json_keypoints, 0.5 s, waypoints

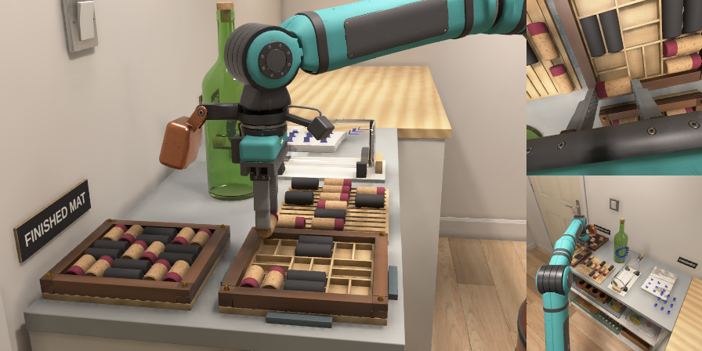R 665 645 75, 0 0 -100, -21 98 0, 49. Camera 338 1398 405, 38 -87 -32, -92 -39 -3
{"arm": {"points": [664.8, 645.4, 195.2, 672.0, 611.4, 75.3, 657.6, 678.8, 75.1]}}

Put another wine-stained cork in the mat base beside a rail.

{"arm": {"points": [664.8, 645.1, 165.4, 670.9, 615.9, 45.5, 658.7, 673.7, 45.3]}}
